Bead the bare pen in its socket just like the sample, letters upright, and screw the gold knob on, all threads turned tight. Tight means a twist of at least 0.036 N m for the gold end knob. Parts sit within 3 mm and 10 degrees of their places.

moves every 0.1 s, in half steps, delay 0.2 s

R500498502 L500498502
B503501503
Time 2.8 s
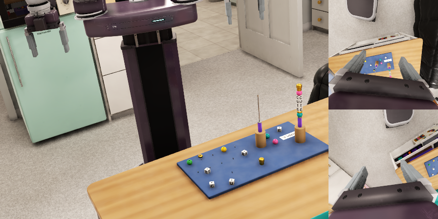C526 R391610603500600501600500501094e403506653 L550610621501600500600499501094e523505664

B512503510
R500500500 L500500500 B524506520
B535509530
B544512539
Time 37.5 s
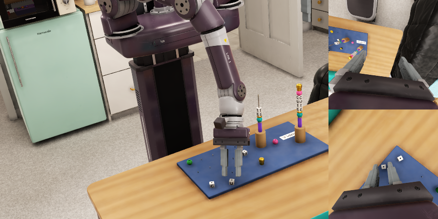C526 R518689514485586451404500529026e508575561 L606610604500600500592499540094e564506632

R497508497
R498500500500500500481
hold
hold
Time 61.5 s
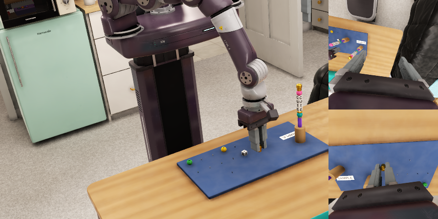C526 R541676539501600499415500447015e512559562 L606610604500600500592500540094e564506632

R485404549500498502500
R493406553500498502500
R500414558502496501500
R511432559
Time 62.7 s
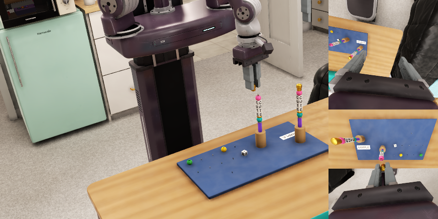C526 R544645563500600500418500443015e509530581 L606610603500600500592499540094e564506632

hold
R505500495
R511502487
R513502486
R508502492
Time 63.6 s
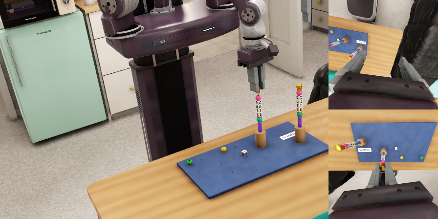C526 R547646560500600500417500444015e510533580 L606610603500600500592499540094e564506632

R496506501
hold
hold
R498500500500530500500
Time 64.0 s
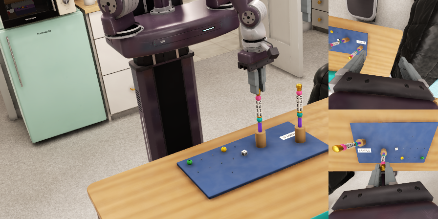C526 R547647560500600500417500444015e511534580 L606610604500600500592499540094e564506632

R498500500500564500500
R496502501500588498500
R496502501500600498500
R496500501502606500500
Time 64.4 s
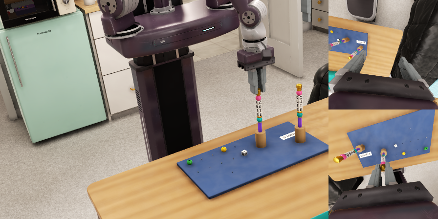C526 R547647560500600500402500483015e511534580 L606610604500600500592499540094e564506632

R498500500502610500500
R498502500502608500500
R497502503500606500500
R497500503500606500500
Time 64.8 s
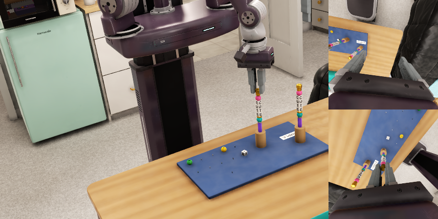C526 R547647560500600500421500561015e511534580 L606610603500600500592499540094e564506632

R498500500502608500500
R498500500502608500500
R496500501502608500500
R496500501500608498500
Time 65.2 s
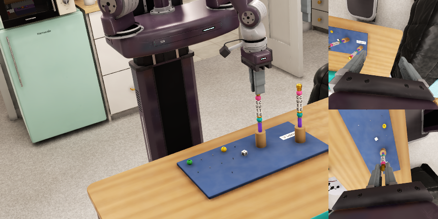C526 R547647560500600500491500600015e511534580 L606610604500600500592499540094e564506632

R496500501500608498500
R499500502502608500500
R499500502502608500500
R498500500501608498500
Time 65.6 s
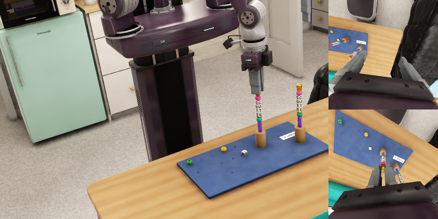C526 R547647560500600500568500574015e510534580 L606610604500600500592499540094e564506632

R496500501500610498500
R496500501500608500500
R498500500502608500500
R498500500501608498500
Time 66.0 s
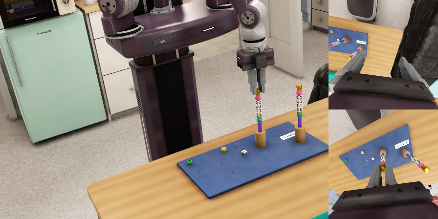C526 R547648560500600500600500500015e510534580 L606610604500600500592499540094e564506632

R498500500500610498500
R498500500500608500500
R496500501500608500500
R496500501500608498500
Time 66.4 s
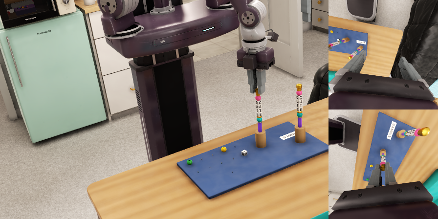C526 R547648560500600500567500426015e510534580 L606610604500600500592499540094e564506632

R496500501501606498500
R498500500502594500500
R498500500500576500500
R499500502500544500500
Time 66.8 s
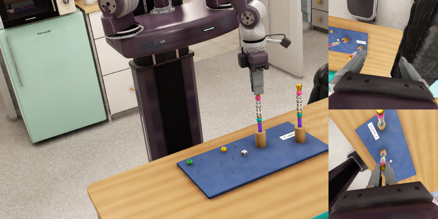C526 R547648560500600500495500400015e510534580 L606610604500600500592499540094e564506632

hold
hold
R496500501500468500510
R496500501500434500509
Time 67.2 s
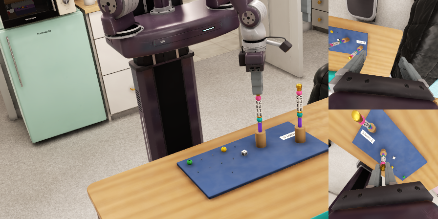C526 R547648560500600500475500403015e510534580 L606610604500600500592499540094e564506632

R498500500500410500500
R498498500500394500500
R498498500500388500500
R498498500500388500500
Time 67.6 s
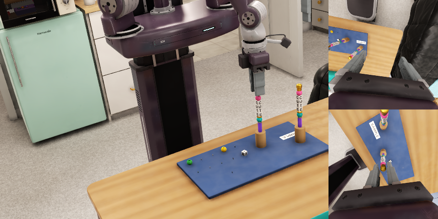C526 R547648560500600500539500408024e510534580 L606610603500600500592499540094e564506632

R498498500500388500500
R498498500500386500500
R496498501500388500500
R497498503500390500500
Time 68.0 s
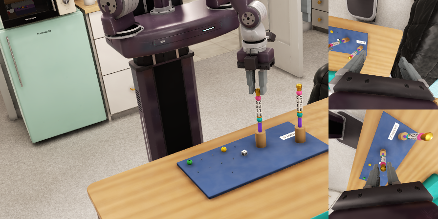C526 R547648560500600500596500471024e510534580 L606610604500600500592499540094e564506632

R499498502498388500500
R498498500498386500500
R498498500500386500500
R498498500500390500500
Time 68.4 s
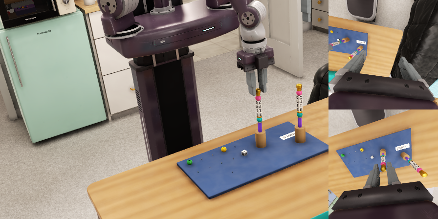C526 R547648560500600500584500554024e510534580 L606610604500600500592499540094e564506632

R498498500500388500500
R496498501498386500500
R496498501498388500500
R499498502498388500500
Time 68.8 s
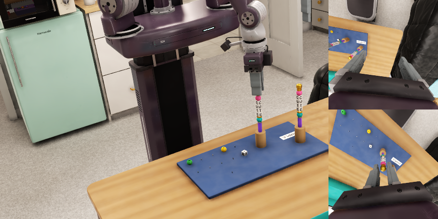C526 R547648560500600500514500599024e510534580 L606610603500600500592499540094e564506632

R498498500500386500500
R498498500500386500500
R496498501498386500500
R496498501498388500500
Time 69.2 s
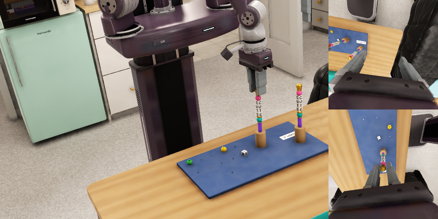C526 R547648560500600501433500574024e510534580 L606610604500600500592499540094e564506632

R498500500498386500500
R498500500498388500500
R498498500500388500500
R498496500500388500500
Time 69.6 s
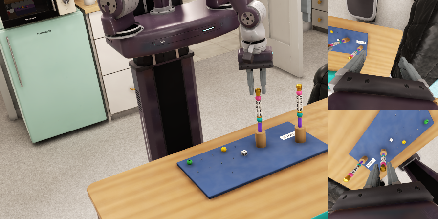C526 R547648560500600500400500498024e510535580 L606610604500600500592499540094e564506632

R496498501500404500500
R497498503500428500486
R499498502500484500500
R498498500500548500500
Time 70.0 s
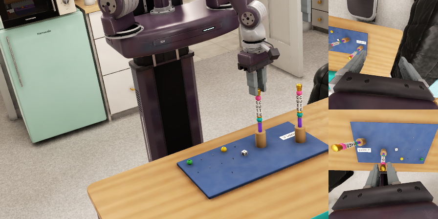C526 R547648560500600500427500431015e510535580 L606610603500600500592499540094e564506632

R498498500500588500500
R498498500500604498494
R496498501500612498504
R496498501500614500500
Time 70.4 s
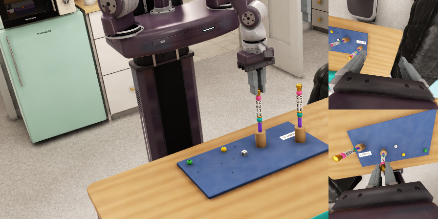C526 R547648560500600500402500480015e510535580 L606610603500600500592499540094e564506632

R499498502502612500500
R499500502502612500500
R498498500500612500500
R496498501500614500500
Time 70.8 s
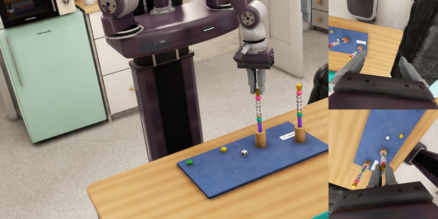C526 R547648560500600500422500562015e510535580 L606610604500600500592499540094e564506632

R498498500502614500500e505496497 Le502502500
R498498500502608500500
R496500501500578500500
R497500503500552498500
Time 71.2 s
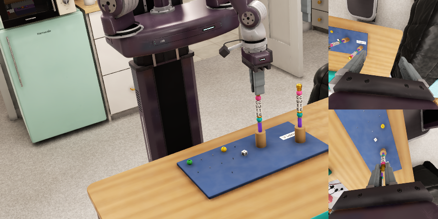C526 R547648560500600500496500600015e510534580 L606610603500600500592499540094e564506632

R499498502500540498500
R498498500500536500500
R498498500502536500500
R496498501502542500500
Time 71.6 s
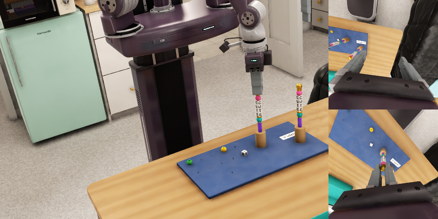C526 R547648560500600500531500595015e510534580 L606610604500600500592499540094e563506632

R496498501500570500500
R499498502500598500500
R499498502500608498500
R498498500500612498500
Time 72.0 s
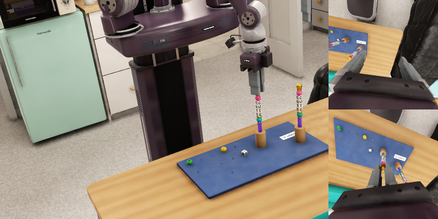C526 R547648560500600500575500566015e510534580 L606610603500600500592499540094e563506632

R498498500501612498500
R498498500501614498500
R498498500502610500500
R498498500500612500500
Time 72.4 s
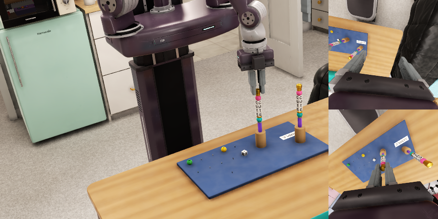C526 R547648560500600500599500486015e510534580 L606610604500600500592499540094e563506632

R497498503500614498500
R497498503500612498500
R496498501500610500500
R498498500502610500500
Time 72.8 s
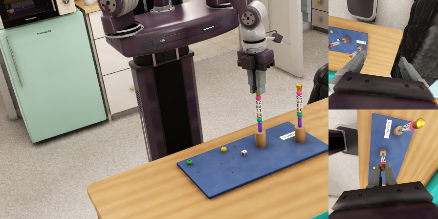C526 R547648560500600500553500415015e510534580 L606610604500600500592499540094e563506632

R498498500501598498500
R498498500500580500500
R499498502500546500500
hold
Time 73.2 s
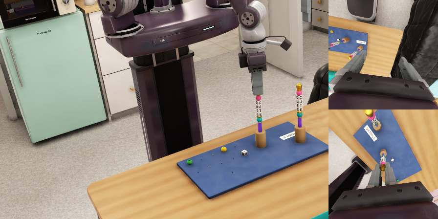C526 R547648560500600500482500402015e510535580 L606610603500600500592499540094e563506632

hold
hold
R496498501500468500510
R496498501500434500509
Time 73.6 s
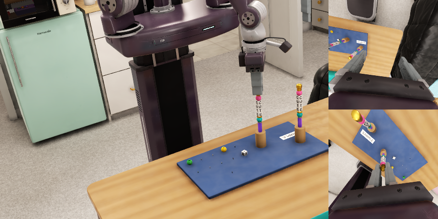C526 R547648560500600500476500403015e510535580 L606610603500600500592499540094e563506632

R498498500500410500500
R498498500500394500500
R498500500500390500500
R498500500500388500500
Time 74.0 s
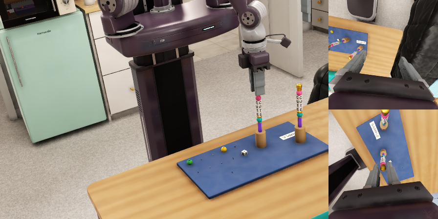C526 R547648560500600500539500408024e510535580 L606610604500600500592499540094e563506632

R496498501498388500500
R496498501498386500500
R497498503500386500500
R498498500500388500500
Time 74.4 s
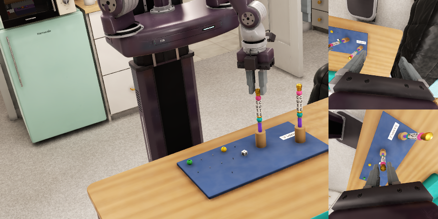C526 R547648560500600500595500470024e510535580 L606610604500600500592499540094e563506632

R498498500500388500500
R498498500498386500500
R498498500498388500500
R497498503500388502500
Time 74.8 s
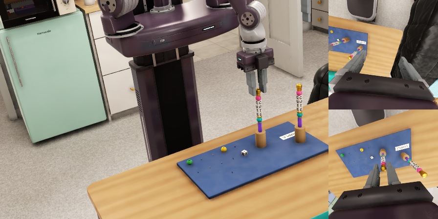C526 R547648560500600500584500554024e510535580 L606610603500600500592499540094e563506632

R496498501500388502500
R498498500498388500500
R498498500498388500500
R498498500500386500500
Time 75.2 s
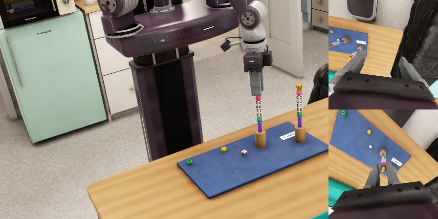C526 R547648560500600500514500599024e510535580 L606610603500600500592499540094e563506632

R498498500500388500500
R496498501498390500500
R497498503498388500500
R499498502500386500500
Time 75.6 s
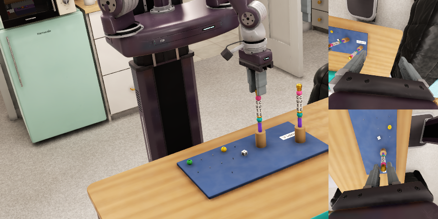C526 R547648560500600500434500575024e510535580 L606610603500600500592499540094e563506632

R498498500500388500500
R498500500498390500500
R498500500498388500500
R496498501500390500500
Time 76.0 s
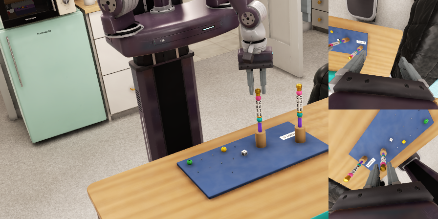C526 R547648560500600500400500498024e510535580 L606610603500600500592499540094e563506632

R496498501500402500500
R496498501500424500486
R498498500500484500500
R498498500500548500500
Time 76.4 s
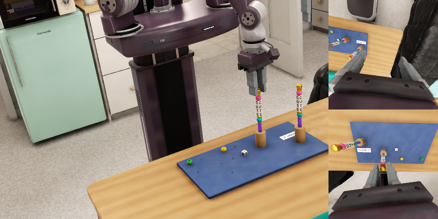C526 R547648560500600500427500431015e510535580 L606610604500600500592499540094e563506632

R498498500500588500500
R498498500500606498494
R498498500500612498504
R499498502500612500500
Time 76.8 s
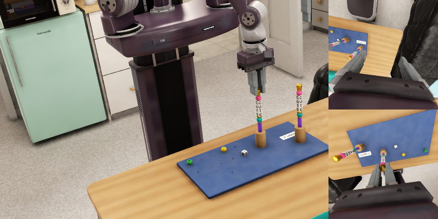C526 R547648560500600500402500481014e509535580 L606610604500600500592499540094e563506632

R499498502502612500500
R498498500501614498500
R498498500500614500500
R498498500500612500500
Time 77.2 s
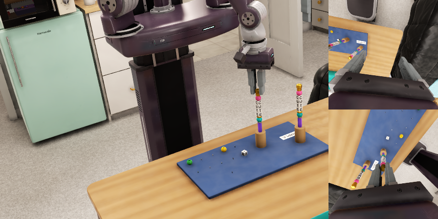C526 R547648560500600500422500563015e509535580 L606610603500600500592499540094e564506632

R496498501500612498500
R496498501501614498500e505496497 Le502502500
R499498502502614500500
R499498502502612500500
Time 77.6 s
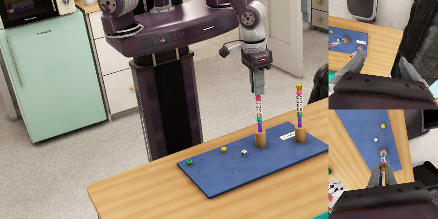C526 R547648560500600500498500600015e510535580 L606610604500600500592500540094e563506632

R496498501502612500500
R496498501502612500500
R498498500500614498500
R499498502500612498500
